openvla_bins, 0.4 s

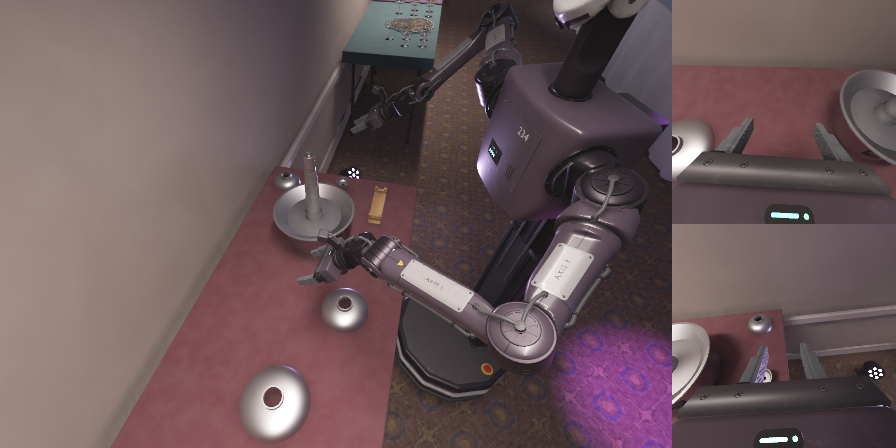R 78 -382 1301, -78 22 59, 28 -72 63, 46. L -74 117 915, -70 27 66, 33 -70 63, 86. Base. Camera 984, -2 -66 -75

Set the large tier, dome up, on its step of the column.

128 128 128 128 128 128 106 112 200 102 129 99 101 200 128 128 128
